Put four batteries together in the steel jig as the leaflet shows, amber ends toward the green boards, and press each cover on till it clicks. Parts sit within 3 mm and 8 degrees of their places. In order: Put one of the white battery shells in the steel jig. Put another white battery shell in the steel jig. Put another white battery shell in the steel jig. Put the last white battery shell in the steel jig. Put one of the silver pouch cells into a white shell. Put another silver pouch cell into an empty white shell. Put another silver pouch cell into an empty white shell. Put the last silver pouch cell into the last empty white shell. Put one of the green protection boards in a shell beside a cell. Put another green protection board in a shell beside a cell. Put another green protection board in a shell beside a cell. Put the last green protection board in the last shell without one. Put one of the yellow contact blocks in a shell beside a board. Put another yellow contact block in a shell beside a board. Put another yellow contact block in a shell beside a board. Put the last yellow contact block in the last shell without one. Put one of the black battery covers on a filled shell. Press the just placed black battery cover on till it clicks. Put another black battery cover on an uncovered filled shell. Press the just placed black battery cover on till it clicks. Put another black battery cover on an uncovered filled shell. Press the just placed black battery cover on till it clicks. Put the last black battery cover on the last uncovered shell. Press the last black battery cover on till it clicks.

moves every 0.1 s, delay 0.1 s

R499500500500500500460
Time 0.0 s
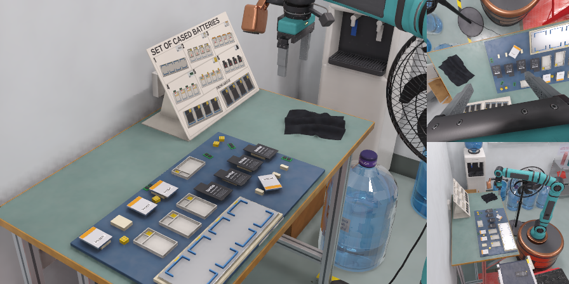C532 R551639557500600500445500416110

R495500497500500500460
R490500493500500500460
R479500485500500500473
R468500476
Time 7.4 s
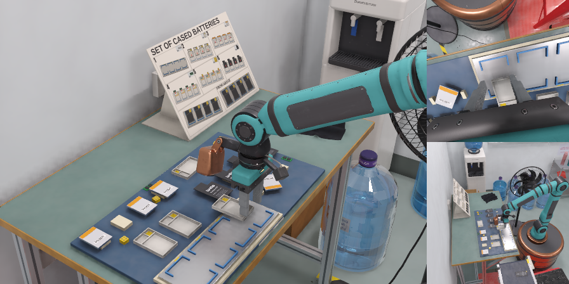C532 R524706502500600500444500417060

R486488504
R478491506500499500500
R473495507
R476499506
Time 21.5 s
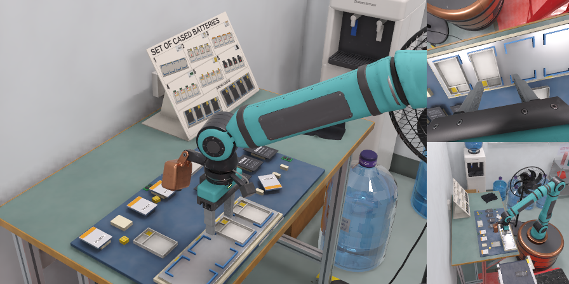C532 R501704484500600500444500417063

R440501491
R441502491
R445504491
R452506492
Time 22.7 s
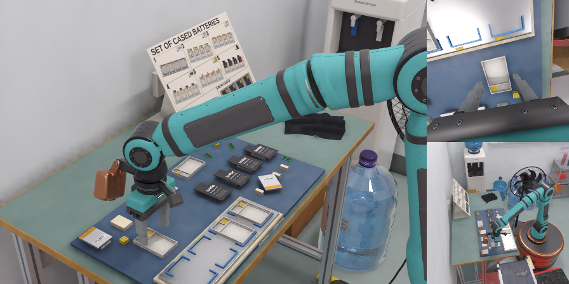C532 R469708479500600499444499417063

R501517499
R500516499
R500512499
R499508500
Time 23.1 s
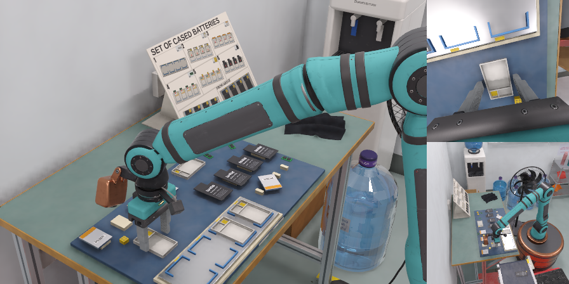C532 R469713479500600499444499417063

R499504500
hold
R500501499
hold
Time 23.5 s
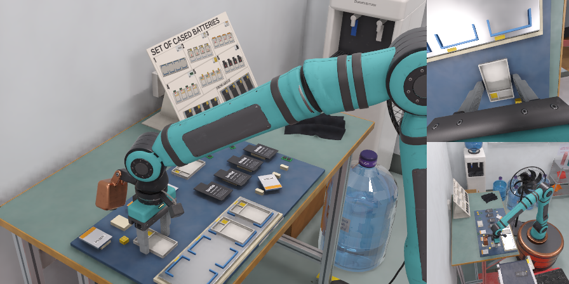C532 R469714479500600499444499417063

hold
R499500499500500500487
hold
hold
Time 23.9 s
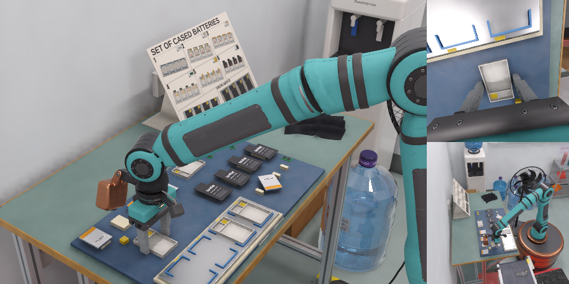C532 R469714479500600499444499417053

hold
hold
R500500500501500500497
hold
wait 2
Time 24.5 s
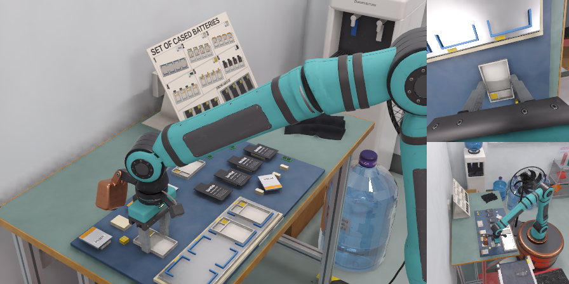C532 R469714479500600500444500417053

R499498499
R500493499
R503482498
R510474496
R527474491
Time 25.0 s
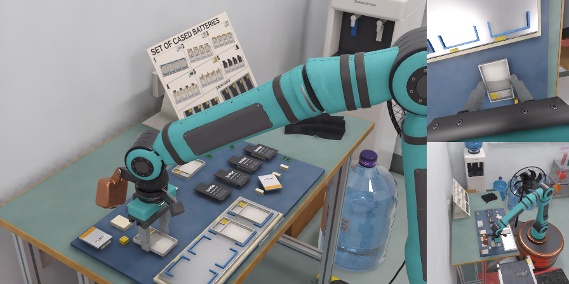C532 R470710479500600500444500417053

R545481486
R558490483
R561497481
R557502482
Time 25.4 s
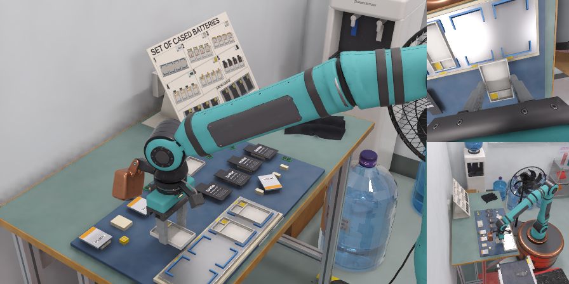C532 R485704474499600500444500417053

R549506485
R534509490
R519511494
R507510497
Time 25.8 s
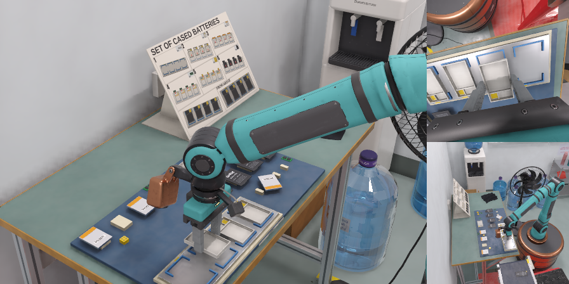C532 R501706469499600500444500417053

R501508499
hold
hold
hold
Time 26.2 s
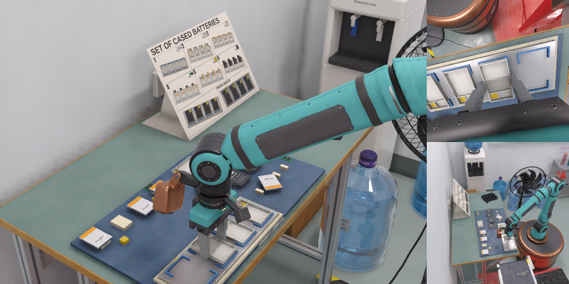C532 R502708469500600500444500417053

hold
hold
R499501500
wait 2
R498501500
R498502500
R498504500
R499505500
R499506500
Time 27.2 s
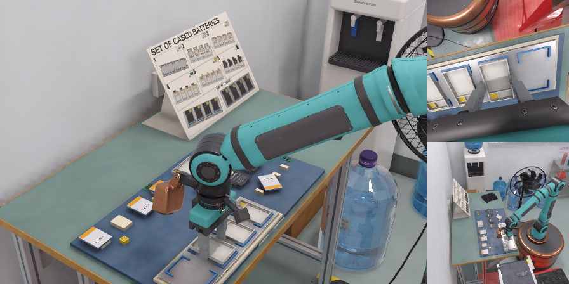C532 R502709469500600500444500417053

R499506500
R499505500
hold
hold
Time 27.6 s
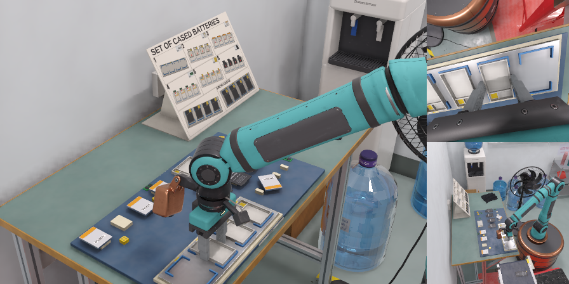C532 R502710469500600500444500417053

hold
R499501500500500500510
hold
hold
hold
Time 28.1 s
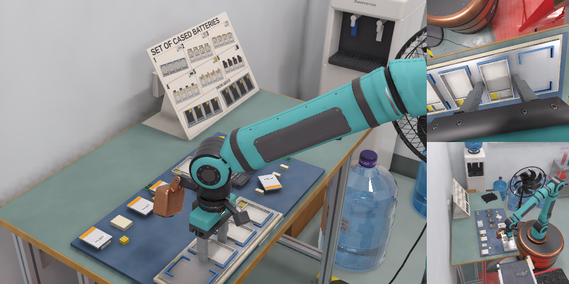C532 R502710469500600500444500417063

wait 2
R499497499
R499493501500499500500
R497486511500493500500
R494483525500485500500
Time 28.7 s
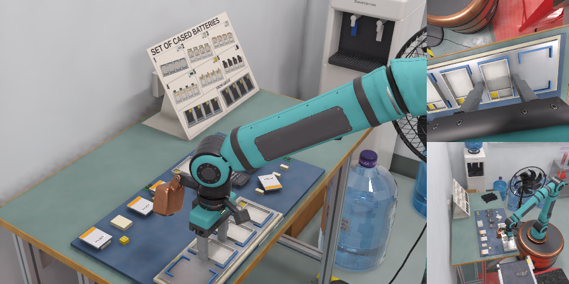C532 R502708470499600500445500416063

R490485542500476499500
R487491555500470499500
R485497563500467499500
R485500565500466500500
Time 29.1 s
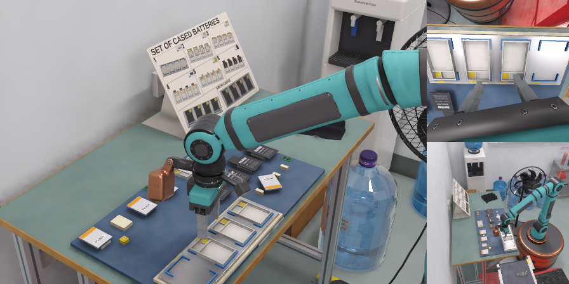C532 R498704487500600499475499403063

R485501566501465500500
R486501566501465500500
R486501566501465500500
R486501566501465500500
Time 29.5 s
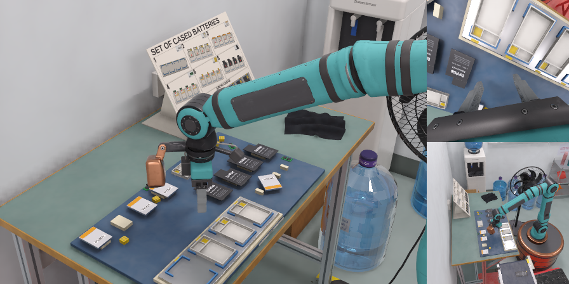C532 R494704510500600499517499402063

R485500566501465500500
R485500566501465500500
R485501565501465500500
R486502564500466500500
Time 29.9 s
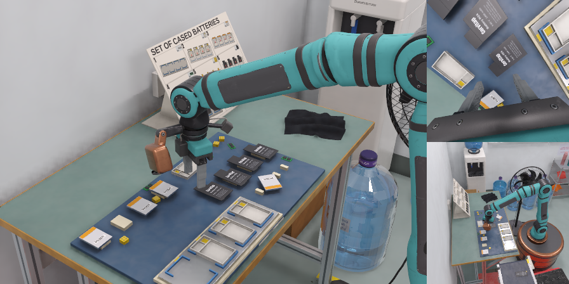C532 R489704533500600499557500418063

R487503559501468500500
R489505552501472500500
R492507537501480500500
R495508522501487500500
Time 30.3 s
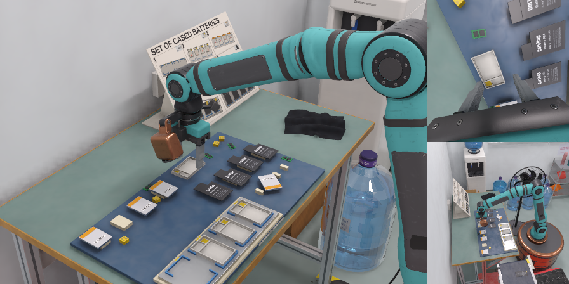C532 R485706552500600499581500442063

R498506509
R499502502
hold
hold
hold
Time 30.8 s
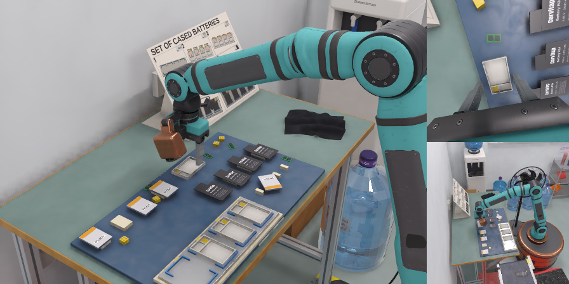C532 R485707555500600500584500446063

hold
R501499498
hold
hold
R500499499
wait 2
R500506500
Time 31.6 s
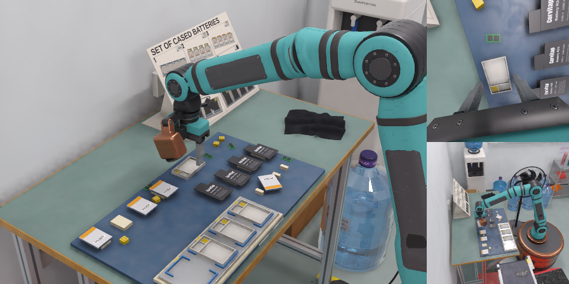C532 R485707554500600500584500446063

R500512500
R501516500
R501514500
R500511499
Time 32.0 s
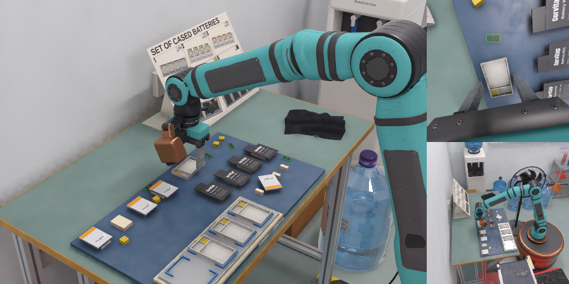C532 R485712555500600500584500446063

R500508499
hold
hold
hold
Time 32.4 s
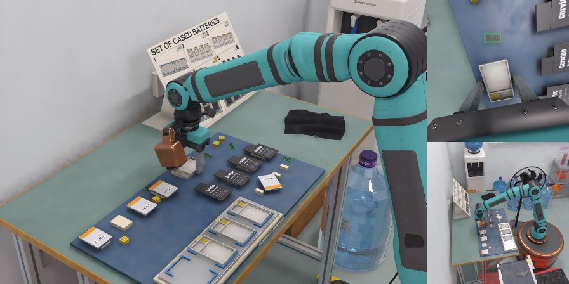C532 R485714555500600500584500446063

R500500499500500500487
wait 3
R500499499500500500497
hold
hold
R500496499
R500492499
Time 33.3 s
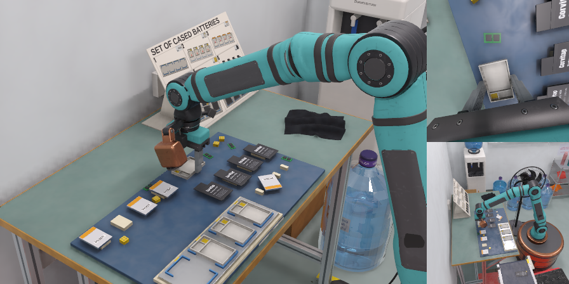C532 R485714555500600500584500446053

R500481495500503500500
R501473488500508500500
R502474471500515500500
R503480453500522500500
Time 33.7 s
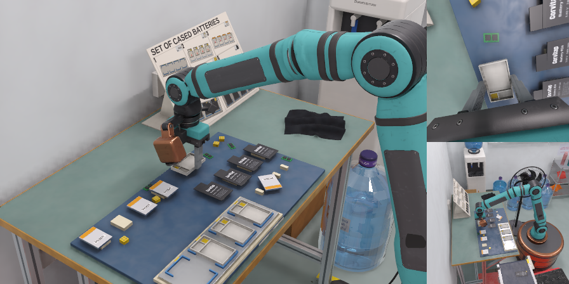C532 R485707552500600500581500442053

R503489440500526500500
R504495435500528500500
R504499434499528500500
R505500434499529500500
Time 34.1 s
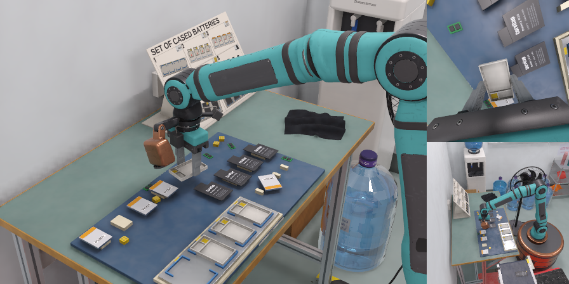C532 R486704532500600500559500419053

R504500434499529500500
R504500434500528500500
R504500434500528500500
R504500434500528500500
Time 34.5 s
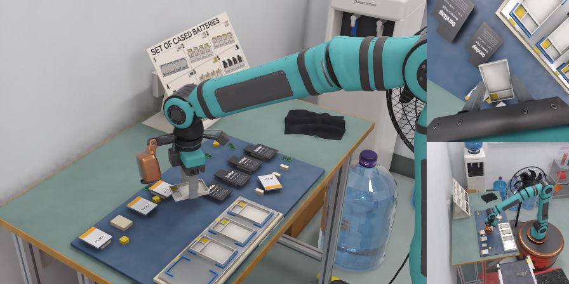C532 R487704510501600500528500404053

R504500434499529500500
R503500435499529501500
R503500435499528500500
R503500435499528500500
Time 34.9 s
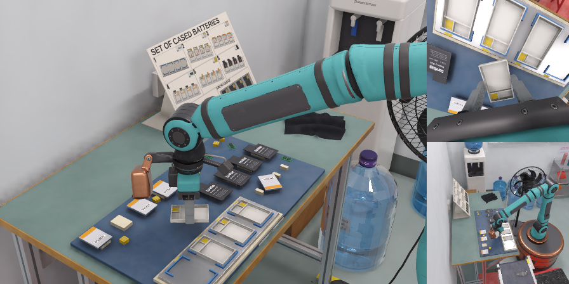C532 R489704487500600500493500400053

R503501434499528500500
R504501435499528500500
R503503440499526500500
R502505448499523500500
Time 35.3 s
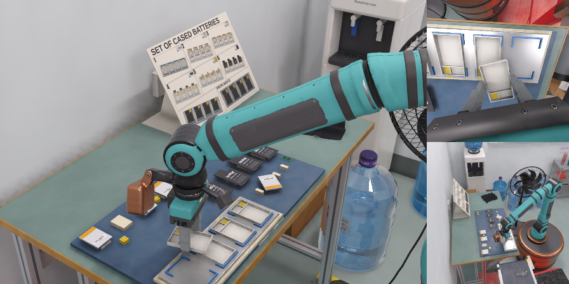C532 R490704464500600500461500408053

R501509464500516500500
R501511479500510500500
R499510492
R499507497
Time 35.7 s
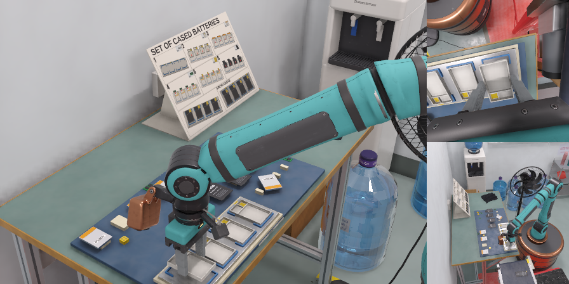C532 R491706453500600500444500417053

R498504499
hold
hold
R499501500
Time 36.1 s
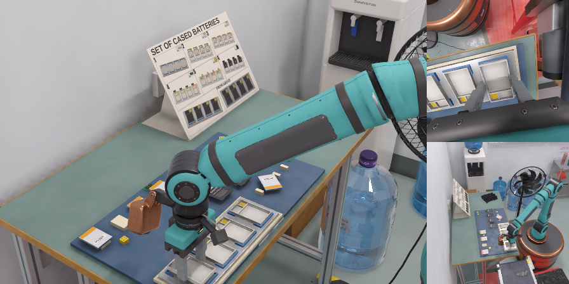C532 R491708452500600500444500417053

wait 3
R499502500
hold
R499502501
hold
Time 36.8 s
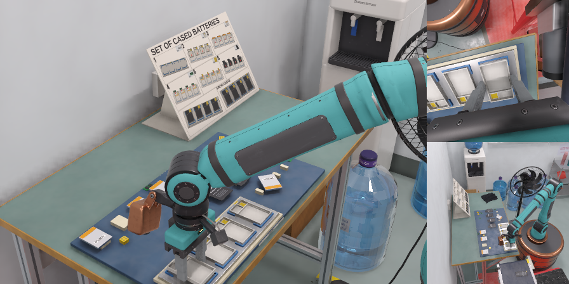C532 R491708452500600500444500417053

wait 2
R499501499
R499502499
R499504499
R499505499
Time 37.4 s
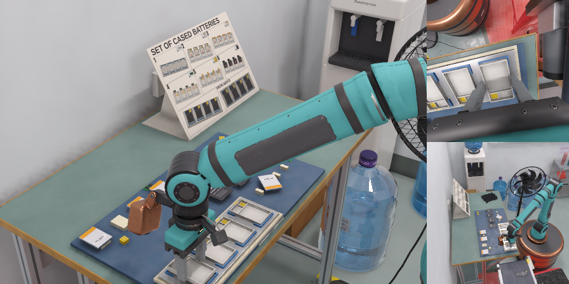C532 R491708452500600500444500417053

R499506499
R499506499
hold
R499503500
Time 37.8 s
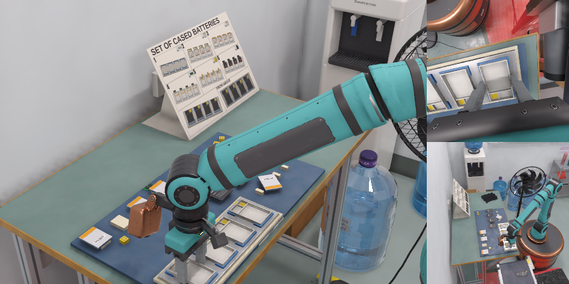C532 R491710452500600500444500417053

hold
hold
hold
R499501500500500500510
hold
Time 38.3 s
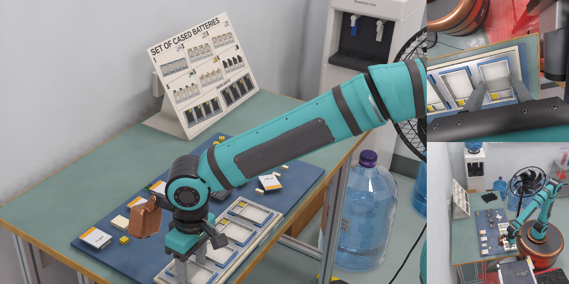C532 R491710452500600500444500417064

hold
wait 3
R499497499
R497493500
R488486505
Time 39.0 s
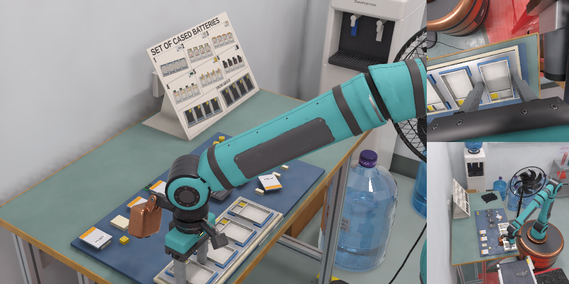C532 R491709452500600500444500417063

R477483511
R461486519
R449492524
R442497528
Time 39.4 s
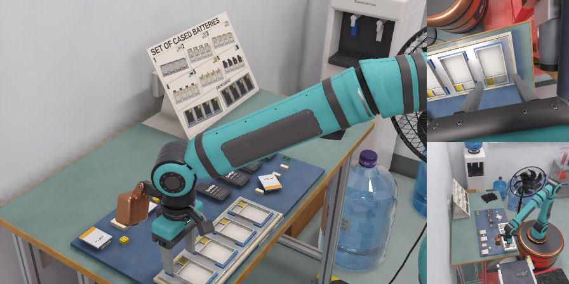C532 R480704458500600500444500417063

R440500529
R440501529
R440501529
R440501529
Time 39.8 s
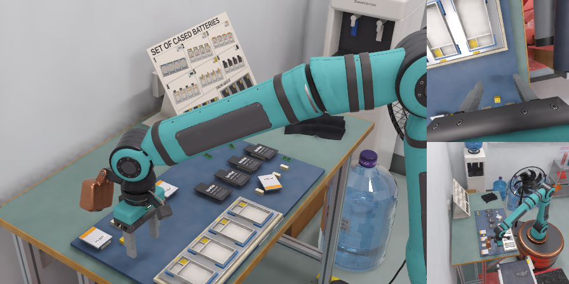C532 R459704468500600499444500417063

R441501529
R445502526
R452503522
R465504516
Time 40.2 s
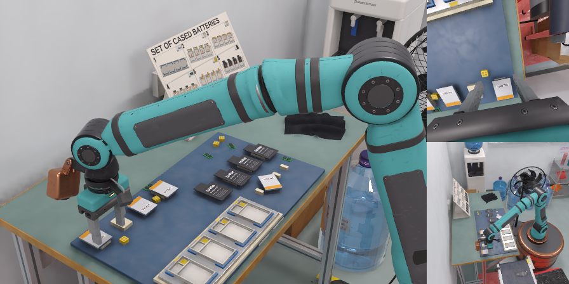C532 R440704478500600499444500417063

R478505510
R490504504
hold
hold
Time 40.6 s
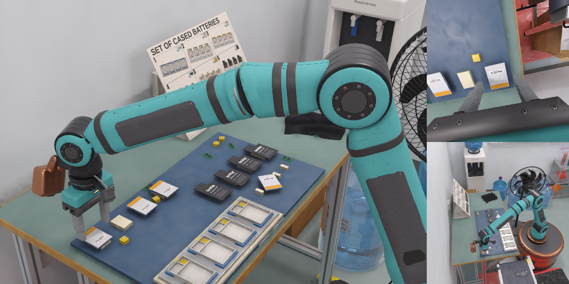C532 R434706481500600500444500417063

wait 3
R500499499
R501499498
hold
hold
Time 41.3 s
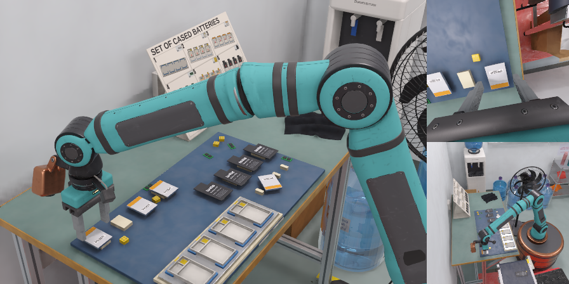C532 R434706481500600500444500417063

hold
hold
R500505500500500500493
R500511500
R500515500
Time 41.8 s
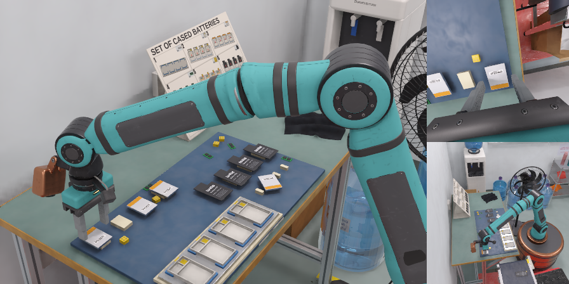C532 R435707481500600500444500417056

R500514499
R500510499
R500507499
hold
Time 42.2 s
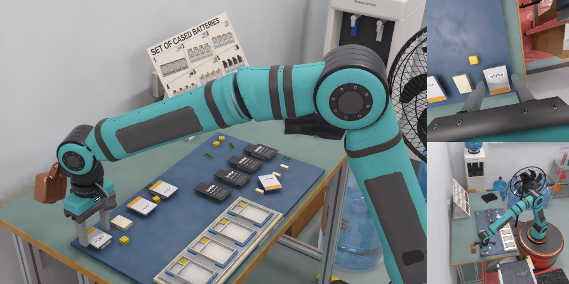C532 R434711481500600500444500417056

hold
hold
R500501499
hold
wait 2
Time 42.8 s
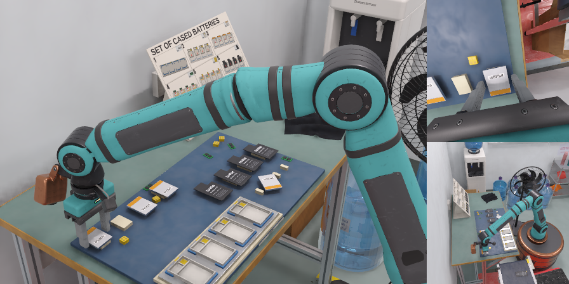C532 R435712481500600500444500417056

R500500499500500500486
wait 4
R500500499500500500496
hold
hold
R500496499
R502492499
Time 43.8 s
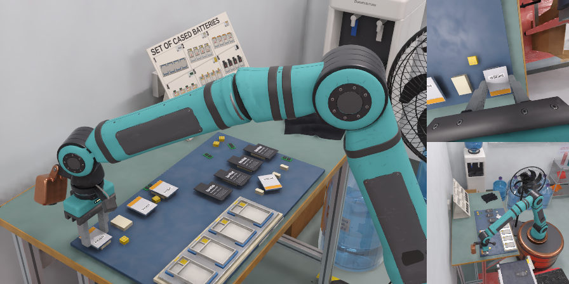C532 R435712481500600499444499417045

R510483494
R522477488
R539479480
R552487474
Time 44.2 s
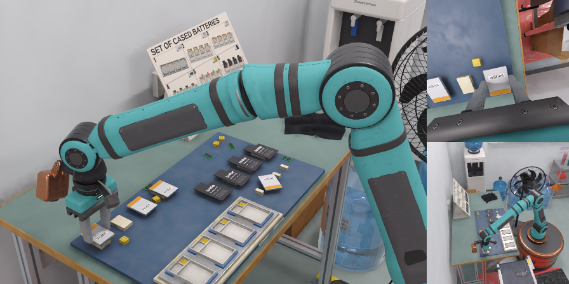C532 R439706478500600499444499417045

R560495470
R562498468
R562499468
R562500468
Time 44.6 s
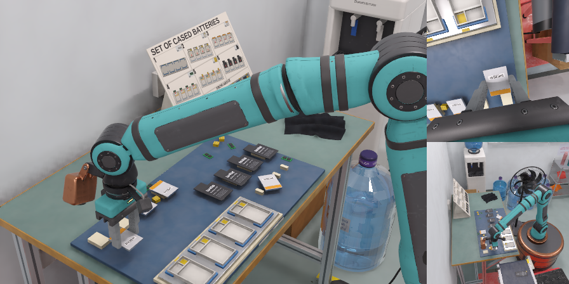C532 R459704468499600500444499417045

R562500468
R561501468
R556502471
R549503475
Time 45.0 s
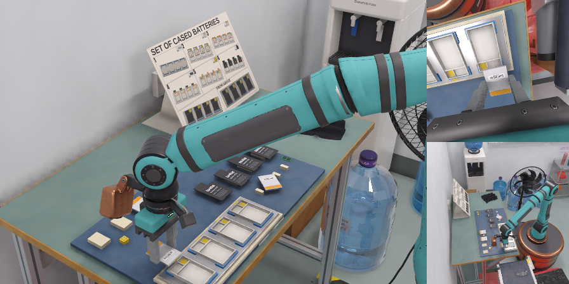C532 R481704457499600500444499417045

R534506482
R520508489
R508509495
R502507499
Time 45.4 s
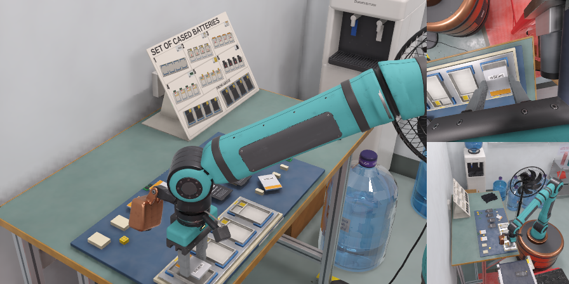C532 R493706451500600500444499417045

hold
R499502500
hold
hold
hold
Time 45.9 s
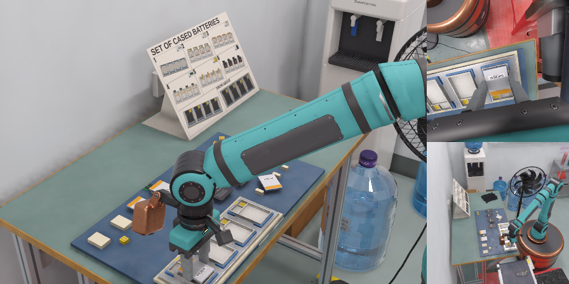C532 R493707451500600499444499417045

hold
R498502501
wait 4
R498501499
hold
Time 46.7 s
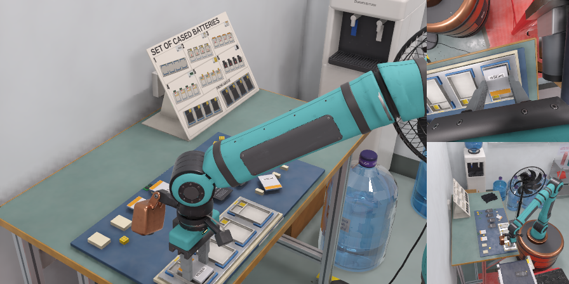C532 R493707451500600499444499417045

R498502499
R499503499
R499504499
R499504500
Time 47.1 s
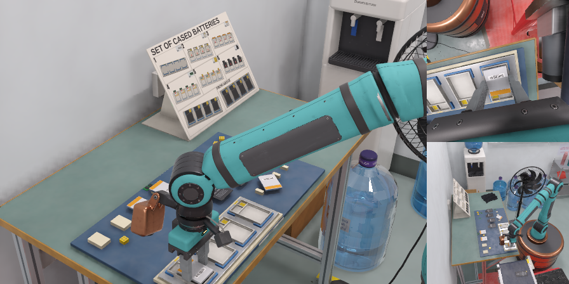C532 R493708451500600499444499417045

R499503500
hold
hold
hold
R499501500500500500510
